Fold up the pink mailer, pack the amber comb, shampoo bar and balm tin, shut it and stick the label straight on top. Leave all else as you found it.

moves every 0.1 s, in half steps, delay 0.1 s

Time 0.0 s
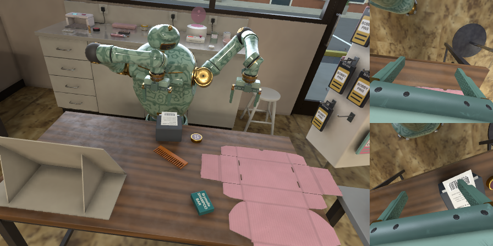C535 R474647495501600501598499482110e404595508 L583644502500600500599500483110e585578574

hold
R500494503 L500494503
R500482503e501480510 L500484503e501484504
R501466504497500500500e504460518 L501468504497500500500e503466506
R501452504e505446526 L501454507e506452506
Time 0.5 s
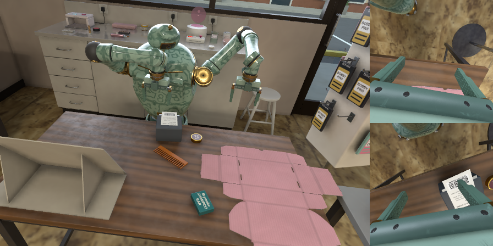C535 R474644495501600500598499482110e404594509 L583641502500600500599500483110e585577574

R500446506e506444527 L500444506e503446503
R499446501e506444527 L499444501e503448500
R500452500e507450521 L500452500e506452500
R500456500e507456519 L500458500e508454500
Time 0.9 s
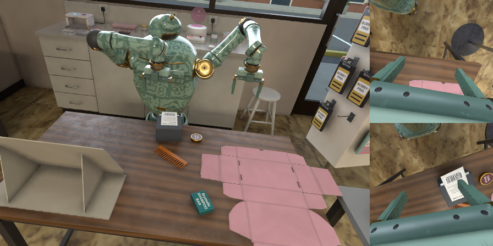C535 R474633495501600499598499482110e405582515 L583630503501600499599499483110e585566575

R501454501e507454519 L500456500e507454499
R499454501e505454520 L499454501e507456499
R499458501e507456519 L499456501e508458500
R499462499e507458516 L500460500e510458499
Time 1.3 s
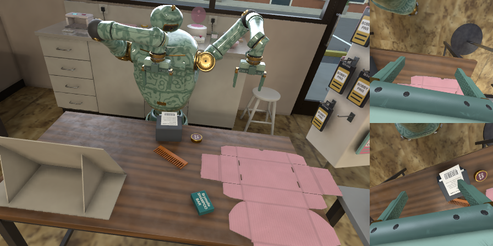C535 R474624496501600500598499482110e406572519 L583621503500600499599499483110e587556575

R499460499e507458516 L500460500e510456496
R500456500e508456517 L500458500e510456496
R500460500500500500500e507456516 L499460499500500500500e510456493
R499472499e505464511 L499472499e513462490
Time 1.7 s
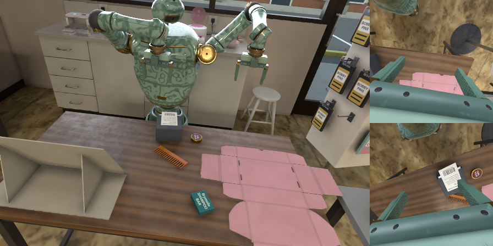C535 R474616495501600500598499482110e407563522 L583613503500600499599499483110e589547575

R499488496e504482504 L500486497e509478492
R500498497e503496500 L500496497500500500500e503494494
Re500502500 Le500502497
R499496501500500500500 L499498501500500500500
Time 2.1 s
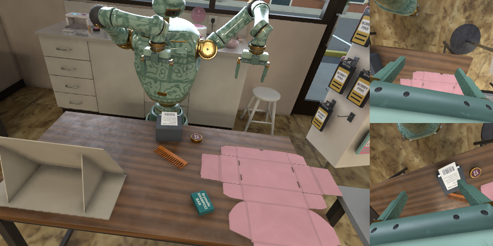C535 R474613494501600500598499482110e408559524 L583610502500600500599499483110e591542573

R500496503
hold
R501500501501500499500
R504500504503502497500 L500498500
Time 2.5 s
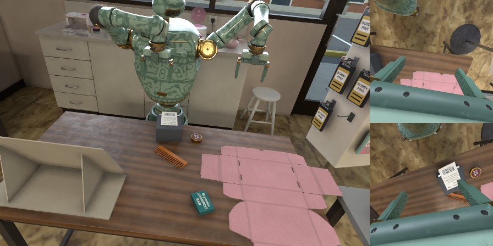C535 R474613495501600500598499482110e408559524 L583610502500600500599500483110e591542573

R508502512506504494500e500500500
R517504517509506492500
R523506525512508489500e499504499
R529508530516512485500e496504498
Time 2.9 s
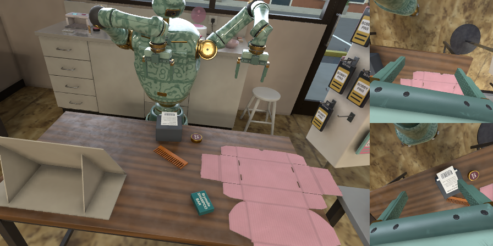C535 R477614497505600505598496479110e408559523 L583610502500600500599499483110e591542573

R534510536519516482500e496508496
R541508541523518478500e493514493
R548504548529522475500e494512494
R552498552535528475500e494512494
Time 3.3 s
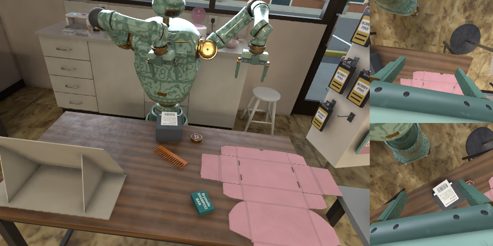C535 R485616505520596518593487466110e408561522 L583610502500600500599500483110e591542573

R558492555540532476500e493516493
R562484557546538473500e490522490
R564476555553542474500e487520493
R565466548560548476500e489522491
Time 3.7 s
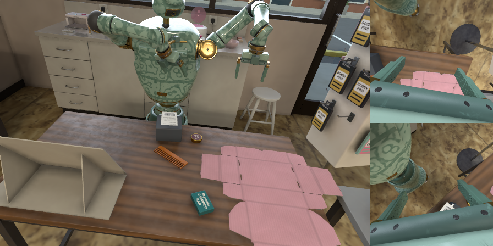C535 R497614516543582538579486441110e407564521 L583610502500600500599500483110e591542573

R567456541567552478500e493524490
R567448533574556482500e489524491
R563446520581558486500e490528490 Le501500499
R558444503588560491500e488530490
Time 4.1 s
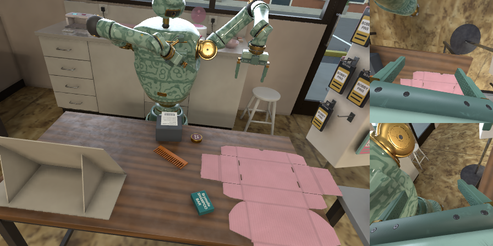C535 R511605524569552550551514415110e405568519 L583610502500600500599500483110e590542573

R554450484595562495500e488532490
R549454467600564498500e492528491
R545464452605564503500e495528491
R538476439606564507500e497528491
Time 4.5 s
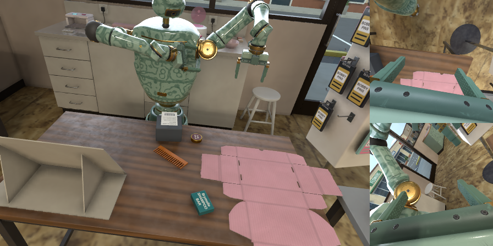C535 R521596521588523541519563425110e404573517 L583610502500600500599500483110e591542573

R534490429606562510500e503524492
R532500423606562513500e507518493
R530512424604564514500e514514492
R526524431600564518500e521510493
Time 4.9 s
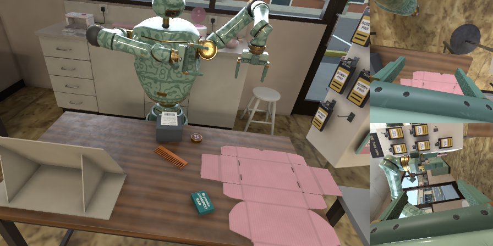C535 R529593504599509506491600498110e404578516 L583610502500600500599499483110e591542573

R517540442596560522500e527508494
R508546451591560524500e533508494
R497556465584558528500e531506495
R484564480576554530500e530504497
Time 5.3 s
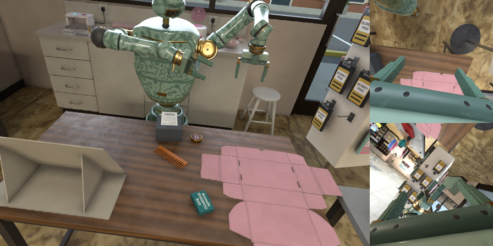C535 R533602493592532477490575566110e410579515 L583610502500600500599499483110e591542573

R471570489569550531500e524508496
R460572499561548533500e521510496
R453570506553544535500e517508498
R446564510546540537500e517508498
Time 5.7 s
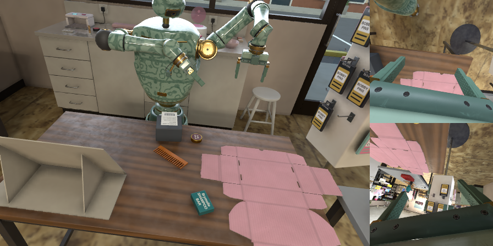C535 R528615491575560472505538592110e415581514 L583610502500600500599499483110e591542573

R443556513542538535500e514508498
R442550517536534535500e511510497
R446542518529530533500e511512497
R449534519525524532500e510508499
